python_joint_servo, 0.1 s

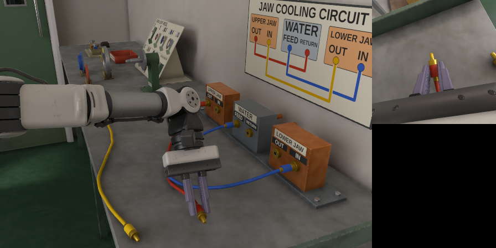R joints 53 105 -103 94 -107 96 123, 795 -204 906, 8 -60 -80, -99 -13 0, 16. Torso joints 599. Base. Camera 693 -759 1334, 12 91 -39, 99 -14 -1
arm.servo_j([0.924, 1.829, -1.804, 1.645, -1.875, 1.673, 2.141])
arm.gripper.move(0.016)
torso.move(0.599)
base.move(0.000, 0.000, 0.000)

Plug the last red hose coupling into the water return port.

arm.servo_j([0.932, 1.870, -1.762, 1.695, -1.875, 1.638, 2.039])
arm.gripper.move(0.000)
